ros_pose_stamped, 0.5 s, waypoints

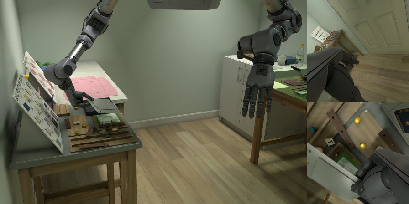R 50 -441 122, -79 54 -29, 19 -24 -95, 0, tips 15 40 124, 21 54 126, 5 54 125, -12 43 56, -28 40 51. L 217 313 266, 0 0 -100, -100 0 0, 96, tips 15 12 123, 26 -105 124, 5 -106 125, -16 -106 122, -40 -102 103. Base. Camera 1144 406 595, -85 -40 -33, -43 91 0
right_pose: {position: {x: 0.0499, y: -0.4412, z: 0.1219}, orientation: {x: -0.727, y: -0.345, z: 0.300, w: 0.513}}
right_gripper: {position: 0.0000}
right_thumb: {thumb_x: 0.0148, thumb_y: 0.0400, thumb_z: 0.1240}
right_index: {index_x: 0.0210, index_y: 0.0536, index_z: 0.1259}
right_middle: {middle_x: 0.0050, middle_y: 0.0536, middle_z: 0.1250}
right_ring: {ring_x: -0.0118, ring_y: 0.0427, ring_z: 0.0559}
right_little: {little_x: -0.0277, little_y: 0.0401, little_z: 0.0509}
left_pose: {position: {x: 0.2171, y: 0.3134, z: 0.2657}, orientation: {x: -0.707, y: 0.707, z: 0.000, w: 0.000}}
left_gripper: {position: 0.0960}
left_thumb: {thumb_x: 0.0150, thumb_y: 0.0120, thumb_z: 0.1231}
left_index: {index_x: 0.0259, index_y: -0.1054, index_z: 0.1244}
left_middle: {middle_x: 0.0050, middle_y: -0.1062, middle_z: 0.1253}
left_ring: {ring_x: -0.0161, ring_y: -0.1063, ring_z: 0.1217}
left_little: {little_x: -0.0397, little_y: -0.1020, little_z: 0.1032}
base: {forward: 0.0000, left: 0.0000, turn_left: 0.000}

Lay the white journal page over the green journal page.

right_pose: {position: {x: -0.0321, y: -0.4177, z: 0.0996}, orientation: {x: -0.678, y: -0.279, z: 0.345, w: 0.587}}
right_thumb: {thumb_x: 0.0181, thumb_y: 0.0647, thumb_z: 0.1127}
right_index: {index_x: 0.0200, index_y: 0.0377, index_z: 0.1189}
right_middle: {middle_x: 0.0050, middle_y: 0.0429, middle_z: 0.1195}
right_ring: {ring_x: -0.0116, ring_y: 0.0428, ring_z: 0.0558}
right_little: {little_x: -0.0275, little_y: 0.0402, little_z: 0.0509}
left_pose: {position: {x: 0.2169, y: 0.3138, z: 0.2658}, orientation: {x: -0.707, y: 0.707, z: 0.000, w: 0.000}}
